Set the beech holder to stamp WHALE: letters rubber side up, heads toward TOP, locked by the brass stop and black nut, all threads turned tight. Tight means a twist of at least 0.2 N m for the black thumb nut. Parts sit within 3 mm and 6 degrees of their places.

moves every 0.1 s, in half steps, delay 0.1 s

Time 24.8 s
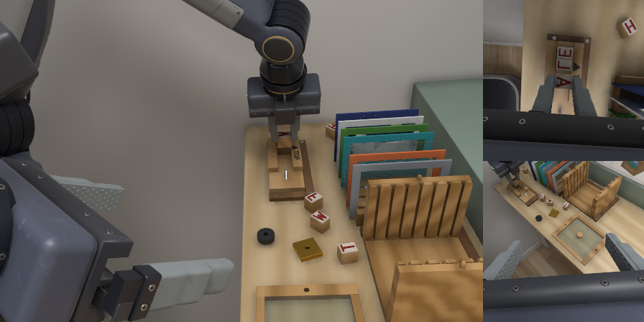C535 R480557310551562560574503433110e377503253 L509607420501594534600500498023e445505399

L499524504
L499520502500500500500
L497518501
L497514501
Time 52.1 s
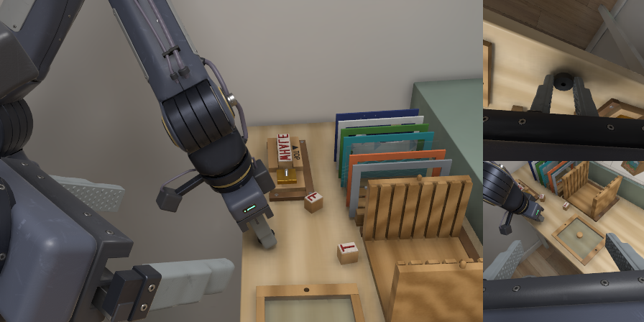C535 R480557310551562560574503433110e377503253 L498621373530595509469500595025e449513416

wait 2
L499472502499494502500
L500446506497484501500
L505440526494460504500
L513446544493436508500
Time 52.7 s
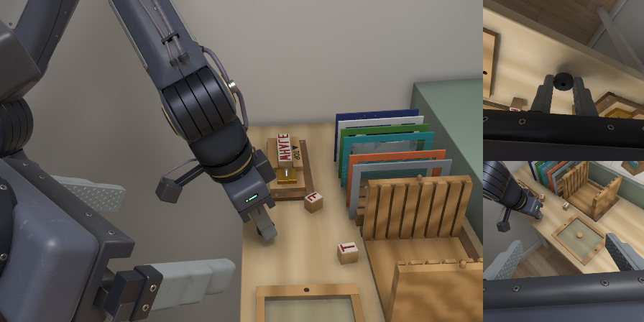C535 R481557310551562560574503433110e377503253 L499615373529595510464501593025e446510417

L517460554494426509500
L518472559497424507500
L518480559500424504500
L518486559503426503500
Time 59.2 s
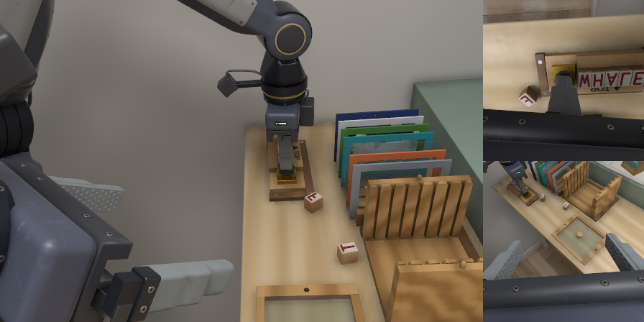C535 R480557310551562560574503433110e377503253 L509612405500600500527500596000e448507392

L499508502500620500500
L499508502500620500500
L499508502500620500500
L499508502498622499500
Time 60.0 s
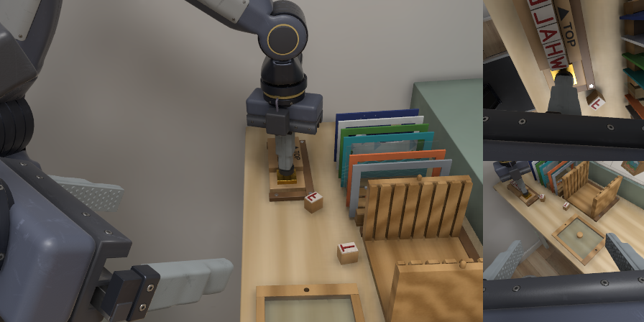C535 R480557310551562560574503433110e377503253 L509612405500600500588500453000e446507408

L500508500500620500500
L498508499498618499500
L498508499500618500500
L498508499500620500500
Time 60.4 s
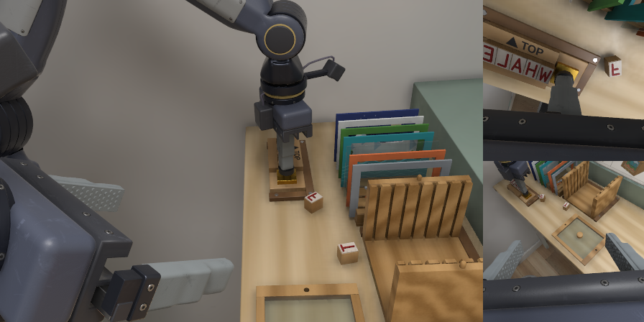C535 R480557310551562560574503433110e377503253 L509612405500600500518500402000e445509415

L498508499500620500500
L498508499500620500500
L498508499500620500500e501518535
L498508499500620500500
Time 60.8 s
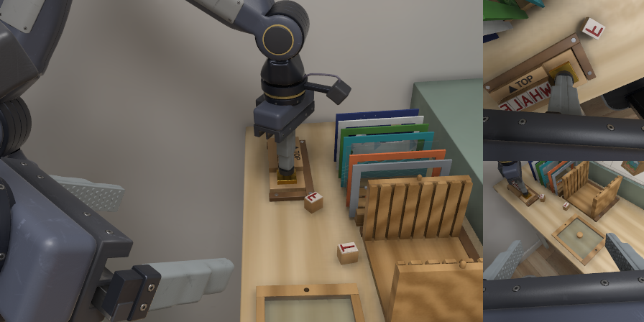C535 R480557310551562560574503433110e377503253 L509612405500600500435500424000e445511421

L498508499500622500500
L496508499500620500500
L496506499500622500500
L497506501500622500500
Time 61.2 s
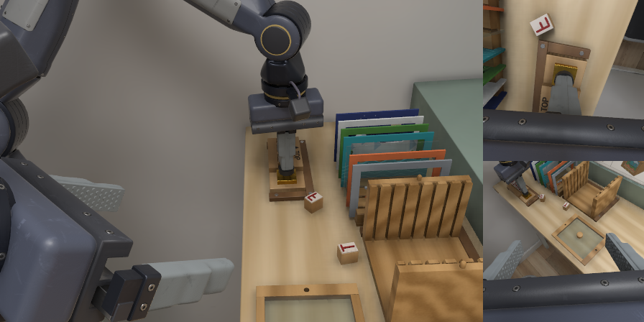C535 R480557310551562560574503433110e377503253 L509612405500600500400500504000e445515427

L497506501500620500500
L497506501500622500500
L497506501500618500500
L497506501500620500500
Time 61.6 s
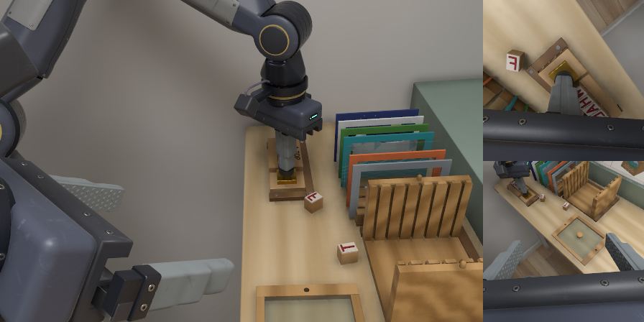C535 R480557310551562560574503433110e377503253 L509613405500600500450500587000e445519434

L497506501498614499500
L497506501498570499500
hold
hold
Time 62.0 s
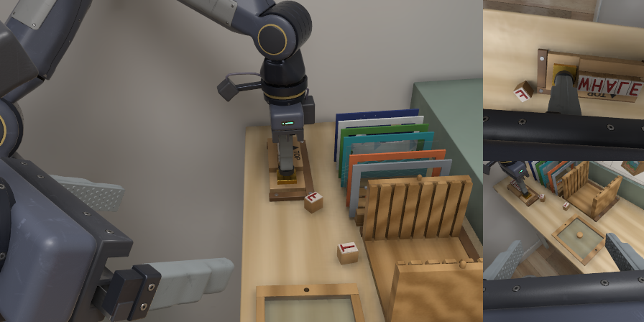C535 R480557310551562560574503433110e377503253 L509613405500600499501501600000e445521437

L499506502500502500500
hold
L497498501
L497492501501494498500
L499490502501452498500e495494496
L500494500500406500500
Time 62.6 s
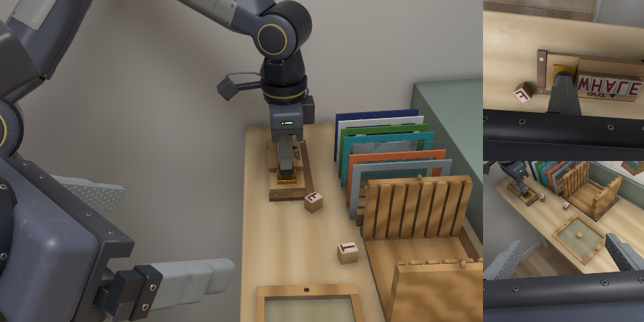C535 R481557311551562559574503433110e377503253 L509612405500600500499500600000e445521437

L500496500500386500500
L498496499500382500500
L497498501500380500500
L497500501500382500500
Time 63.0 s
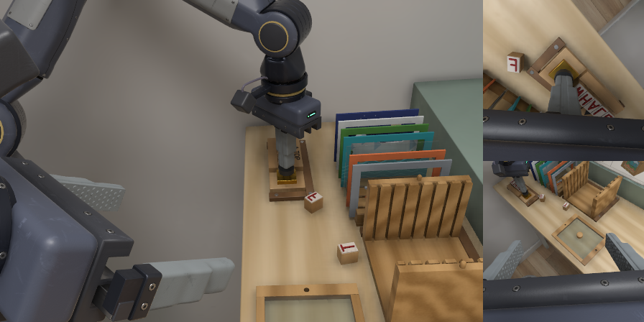C535 R480557310551562559574503433110e377503253 L509611405500600500429500570000e444518433

L498498499500384500500
L498498499500382500500
L497498501500384500500
L499500502500380500500
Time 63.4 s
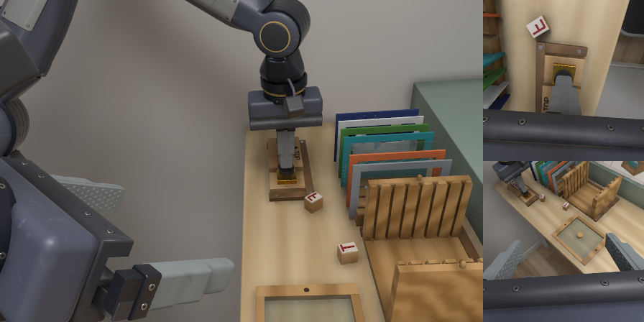C535 R480557310551562559574503433110e377503253 L509611405500600500401500488000e444514427

L500500500500384500500
L498498499500384500500
L498498499500384500500
L497498501500382500500
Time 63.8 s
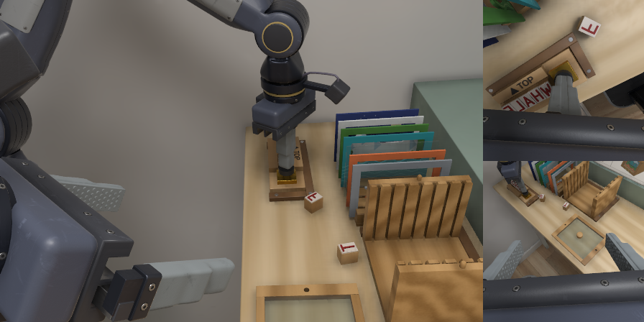C535 R480557310551562559574503433110e377503253 L509612405500600500447500415000e444511421

L498498499500382500500
L498498499500384500500
L498500499498384499500e504494480
L498500499498384499500
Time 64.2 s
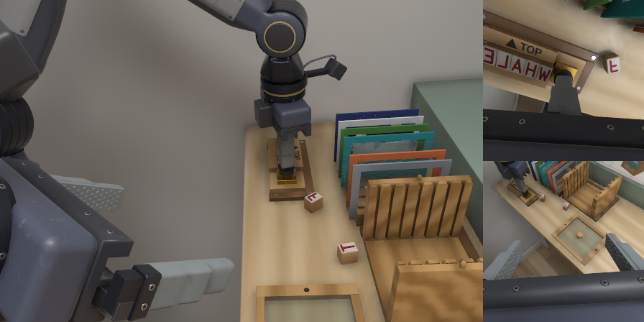C535 R480557310551562559574503433110e377503253 L509611405500600500535500406000e445509415

L497500501500384500500
L498498499500384500500
L498498499500384500500
L497498501500384500500
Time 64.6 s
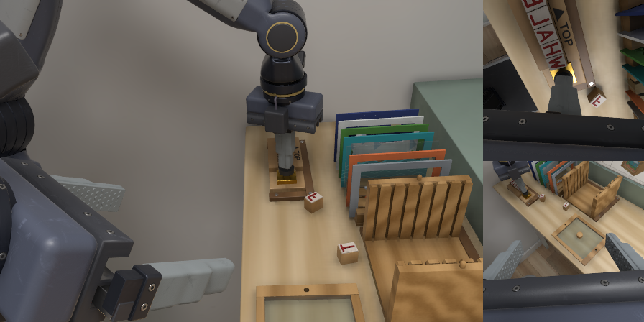C535 R480557310551562559574503433110e377503253 L509611405500600500595500469000e445507409

L497500501500384500500
L498500499500384500500
L500498500500382500500
L500498500500382500500
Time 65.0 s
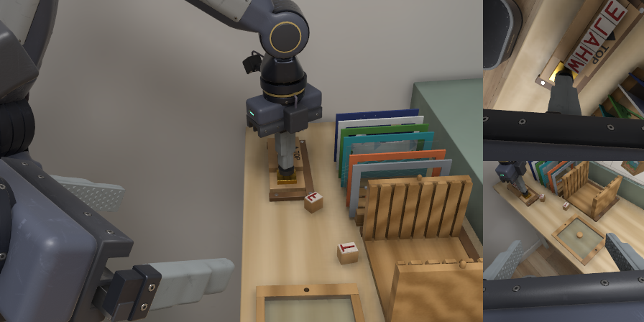C535 R480557310551562559574503433110e377503253 L509612405500600500584500554000e446506401

L497500501500384500500e504500467
L497500501500392500500e506504453
L497508501500432500500
L498514499500478500500e511508472
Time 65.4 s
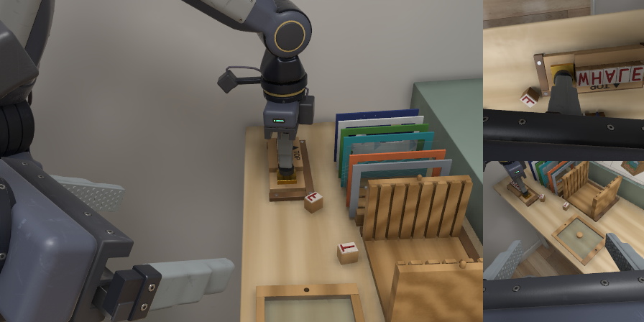C535 R480557310551562559574503433110e377503253 L509612405500600499512501599000e447507392

L497510501
hold
hold
hold
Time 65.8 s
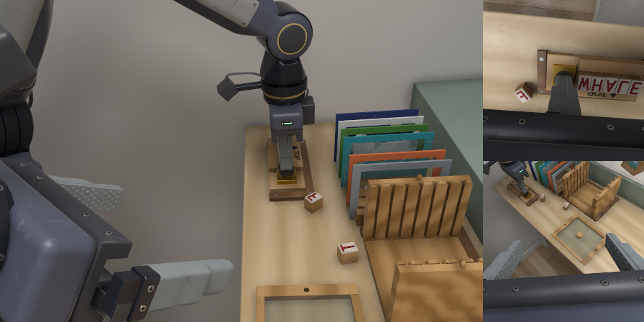C535 R480557310551562560574503433110e377503253 L509612405500600499502501600000e448507388

L497508501500550500500
L497508501500600500500
L497508501500618500500
L497508501500622500500
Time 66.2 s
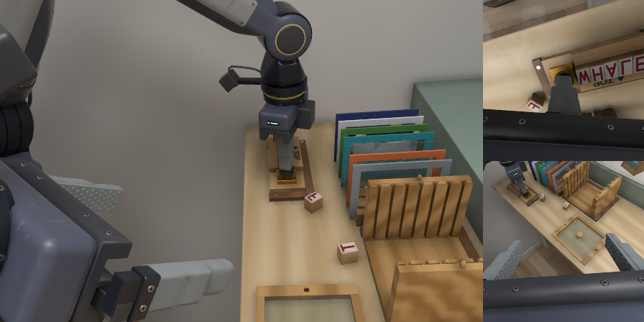C535 R480557310551562560574503433110e377503253 L509613405500600500547500588000e448507392

L499508502500620500500
L499508502500622500500
L500508500500618500500
L500508500500622500500
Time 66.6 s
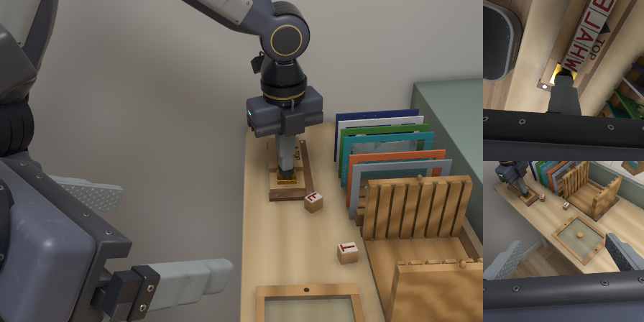C535 R480557310551562560574503433110e377503253 L509613405500600500598500518000e447507401

L498508499500622500500
L498508499498618499500
L498508499500622500500
L498508499500620500500
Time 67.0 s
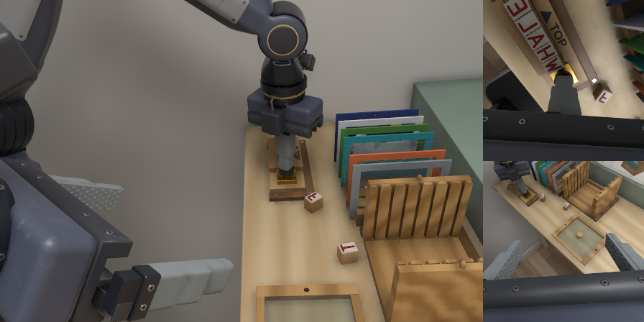C535 R480557310551562560574503433110e377503253 L509613405500600500576500435000e446508409

L498508499500620500500
L498508499500622500500
L498508499500622500500
L498508499500622500500
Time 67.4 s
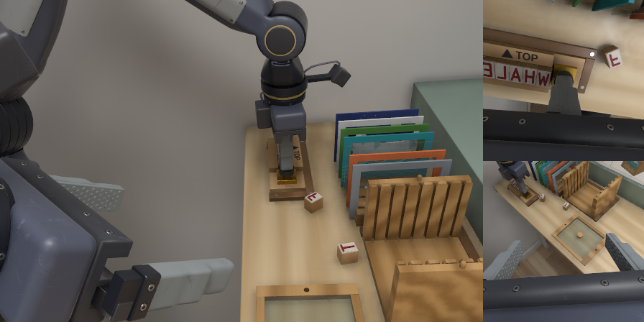C535 R480557310551562560574503433110e377503253 L509613405500600500496500400000e445509415

L498508499500620500500
L498508499500622500500
L498508499500620500500
L498508499500620500500
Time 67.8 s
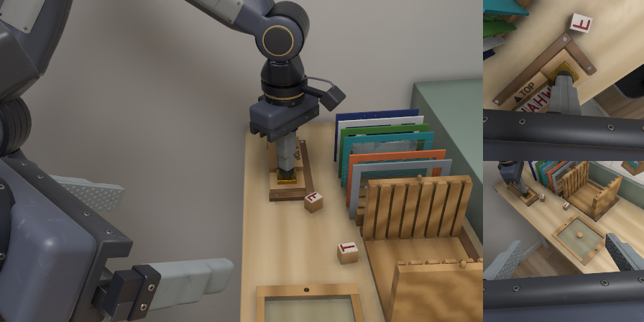C535 R480557310551562560574503433110e377503253 L509613405500600500419500441000e445512421

L497506501500620500500
L497506501500620500500e499520534
L497506501500620500500
L497506501500622500500
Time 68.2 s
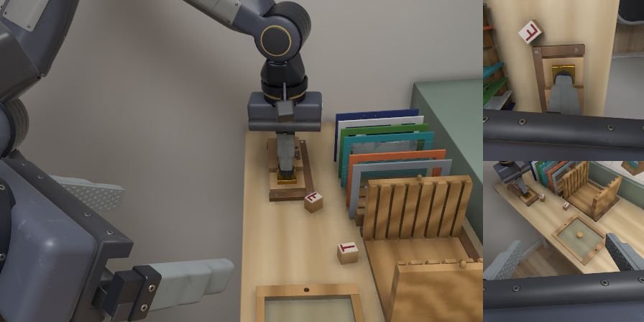C535 R480557310551562560574503433110e377503253 L509613405500600500404500527000e445515427

L497506501501618498500
L497506501500618500500
L497506501500620500500
L497506501500610500500
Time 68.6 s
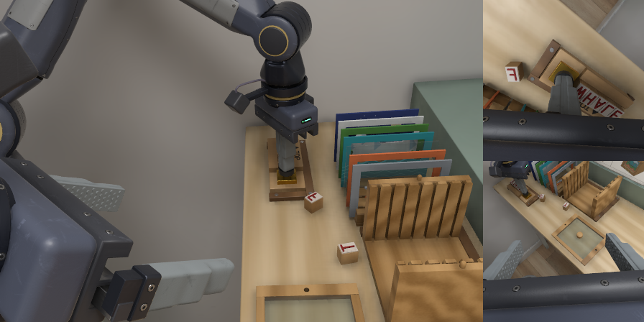C535 R480557310551562560574503433110e377503253 L509613405500600500461500592000e445518433

L497506501500570500500
hold
hold
hold
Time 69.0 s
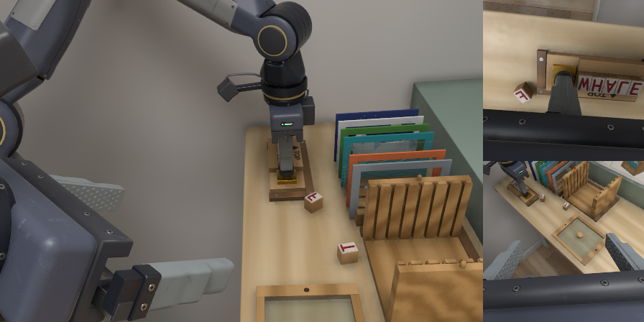C535 R480557310551562560574503433110e377503253 L509613405500600500501500600000e445521436

L499498502
L499492502500494500500
L497490501501452498500
L498494499501408498500
L498496499498388499500
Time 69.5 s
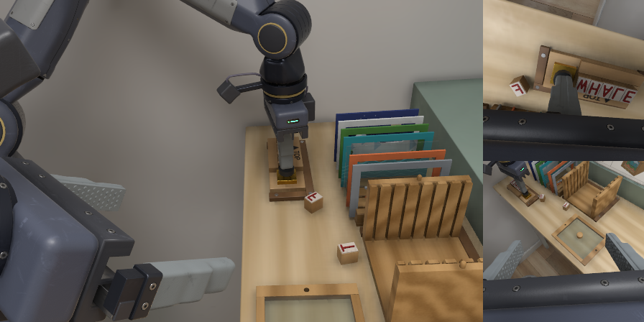C535 R480557311551562559574503433110e377503253 L509612405500600500475500597000e444520435

L500498500498384499500
L497498501500382500500
L498498499500384500500
L498498499500382500500
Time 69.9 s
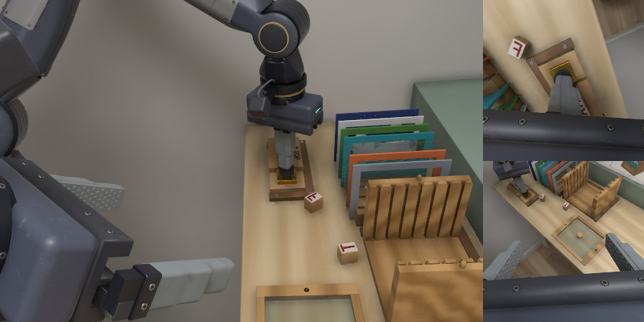C535 R480557310551562559574503433110e377503253 L509612405500600500409501542000e444516430

L500500500500384500500
L499500502500382500500
L497498501500382500500e501492481
L498498499500380500500
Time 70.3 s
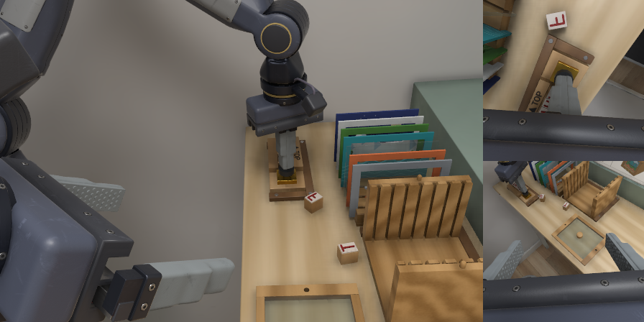C535 R480557310551562559574503433110e377503253 L509612405500600500411500455000e444512424

L498498499498384499500
L498498499498384499500
L497498501499382502500
L498500499499382502500
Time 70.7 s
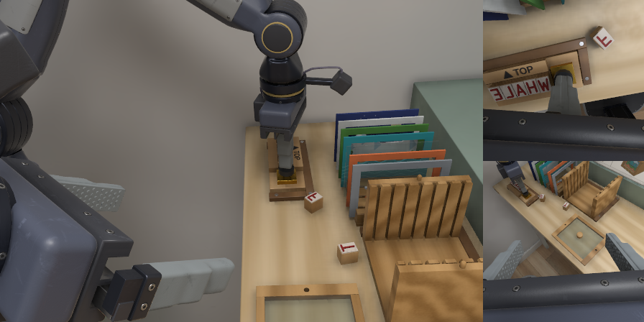C535 R480557310551562559574503433110e377503253 L509612405501600500478500402000e444510419

L498500499500382500500
L497498501500384500500
L497498501500380500500
L500498500500382500500
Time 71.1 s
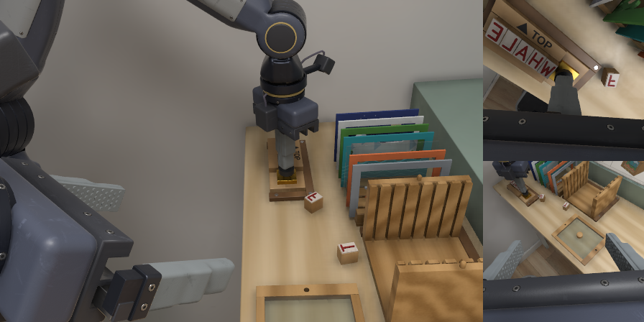C535 R480557310551562559574503433110e377503253 L509612405500600500563500422000e445508413

L498500499500382500500
L498500499500384500500
L497500501500382500500
L497498501500384500500
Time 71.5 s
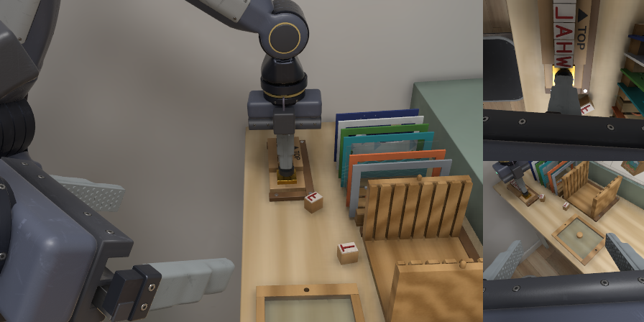C535 R480557310551562559574503433110e377503253 L509612405500600500600500502000e445507405

L498498499500384500500
L498498499500384500500
L498498499500382500500
L497500501500382500500e505502465
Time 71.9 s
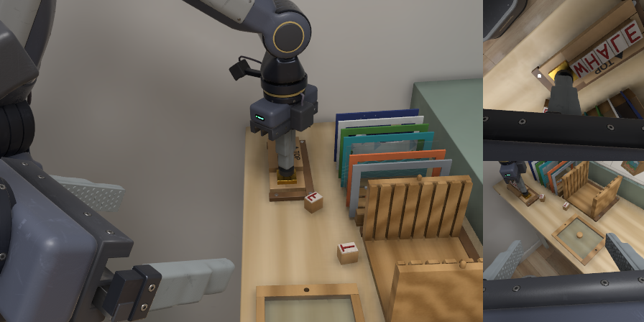C535 R480557310551562559574503433110e377503253 L509612405500600500561500579000e446506397

L497502501500390500500
L499508502500432500500e511508461
L498514499e512510470
L498510499
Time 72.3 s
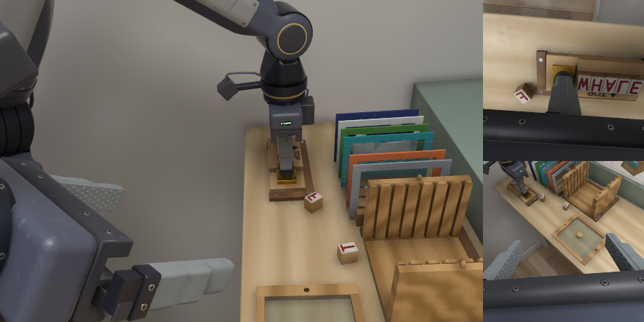C535 R480557310551562559574503433110e377503253 L509613405500600499502501600000e448507389

hold
hold
L498508499500550500500
L498508499500600500500
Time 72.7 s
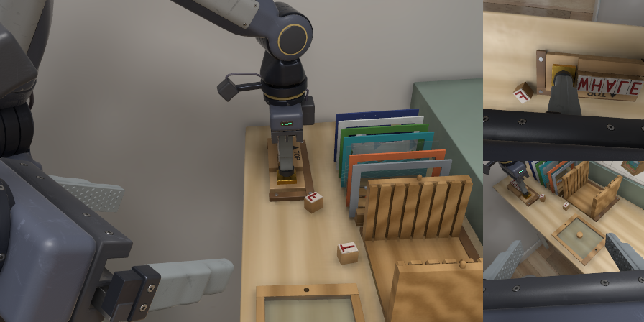C535 R480557310551562560574503433110e377503253 L509613405500600500507500600000e448508387

L498508499500618500500
L498508499500620500500
L498508499498622499500
L498508499498620499500
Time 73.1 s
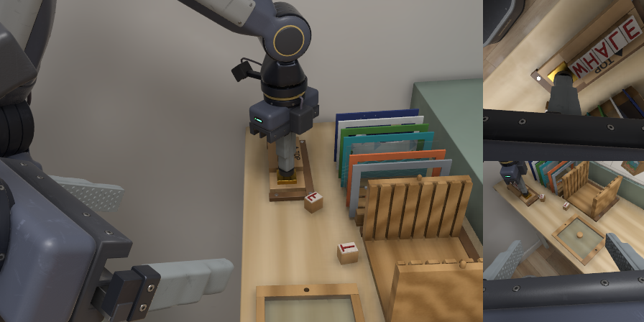C535 R480557310551562560574503433110e377503253 L509613405500600500581500559000e447507395

L498508499500620500500
L497508501500622500500
L497508501500620500500
L497508501500620500500
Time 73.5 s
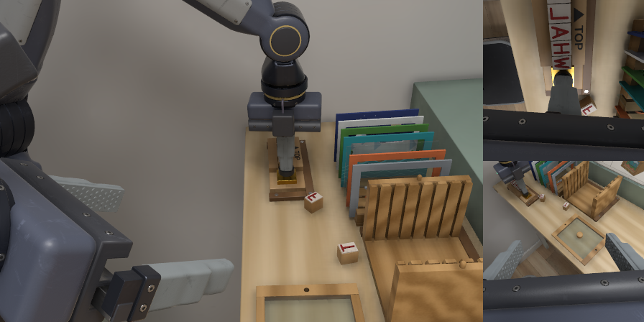C535 R480557310551562560574503433110e377503253 L509613405500600500596500473000e446507404

L497508501500618500500
L497508501500622500500
L497508501500622500500
L497508501500620500500
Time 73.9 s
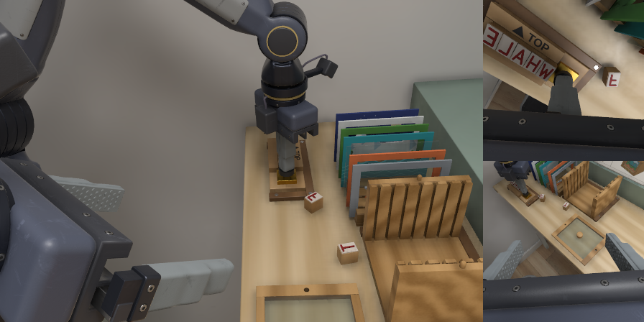C535 R480557310551562560574503433110e377503253 L509613405500600500539500408000e446508411

L497508501500620500500
L497508501500620500500
L497508501500620500500
L497508501500620500500
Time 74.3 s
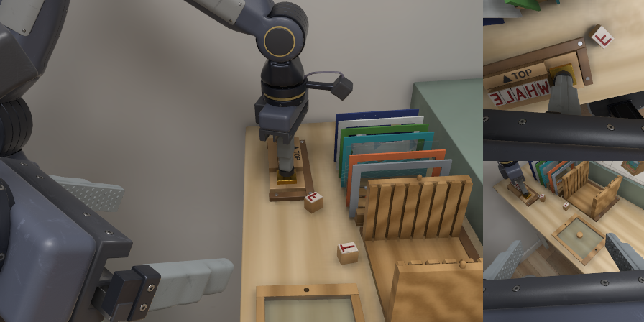C535 R480557310551562560574503433110e377503253 L509613405500600500452500412000e445510418

L497508501500620500500
L497508501500620500500
L497508501500618500500
L499508502500620500500
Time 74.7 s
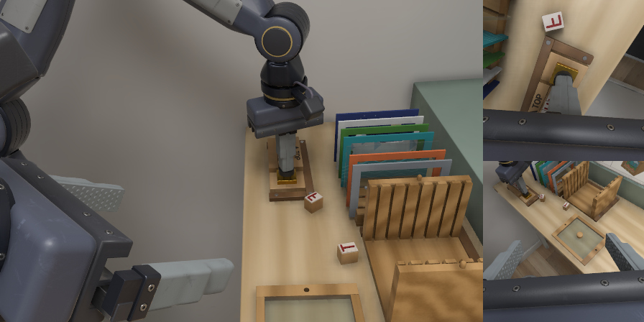C535 R480557310551562560574503433110e377503253 L509613405500600500402500482000e445513424

L499506502500620500500
L499506502500622500500
L499506502498620499500e501522535
L499506502499620497500
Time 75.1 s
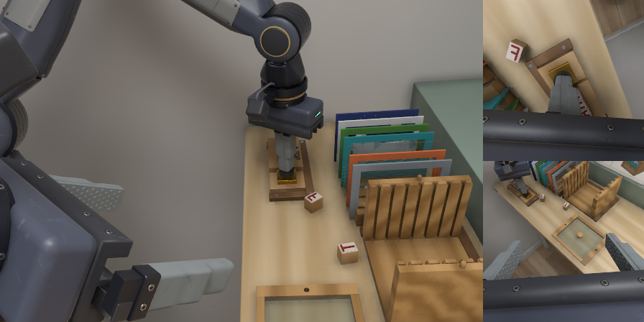C535 R480557310551562560574503433110e377503253 L509613405500600500425500566000e445516429

L500506500501618498500
L500506500500612500500
L500506500500574500500
hold
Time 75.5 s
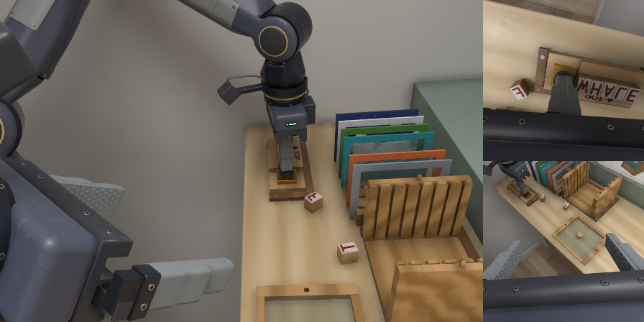C535 R480557310551562560574503433110e377503253 L509613405500600500497500600000e445520435

hold
hold
L497498501
L497492501498494499500
L500490500500452500500
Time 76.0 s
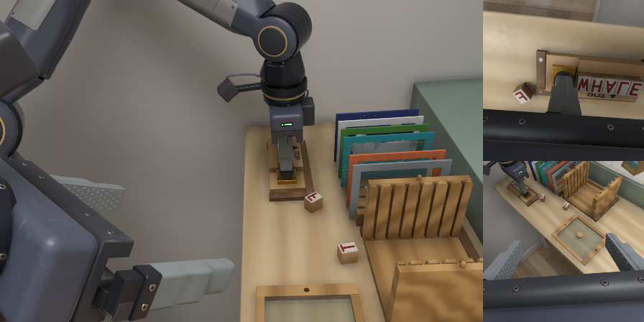C535 R481557310551562559574503433110e377503253 L509613405500600500501500600000e445520435

L500492500501406498500
L500496500501388498500
L498498499500382500500
L498498499500382500500
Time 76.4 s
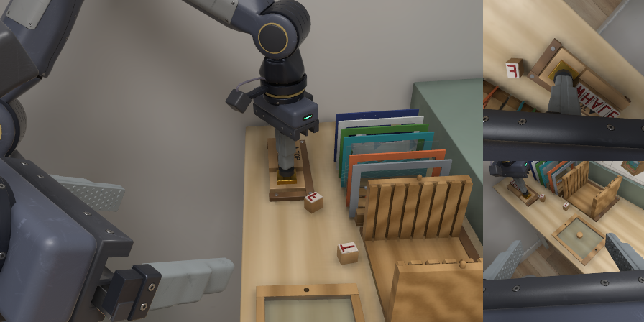C535 R480557310551562559574503433110e377503253 L509612405500600500437500578000e444517432

L498498499500382500500
L497498501500382500500
L499500502500382500500
L498500499500380500500
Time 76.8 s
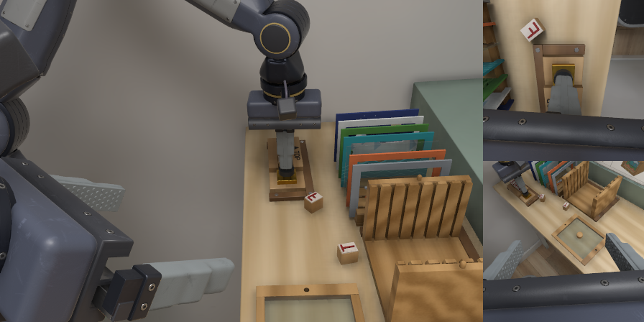C535 R480557310551562559574503433110e377503253 L509612405500600500400500499000e444514426

L498498499500382500500
L498498499500384500500
L498498499500382500500
L500498500500382500500e501492481
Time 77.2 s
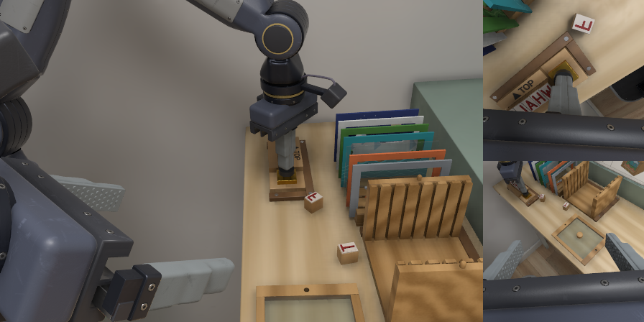C535 R480557310551562559574503433110e377503253 L509612405500600500438500421000e445511420

L499498502500382500500
L497500501498382499500
L498500499500384500500
L498498499500382500500
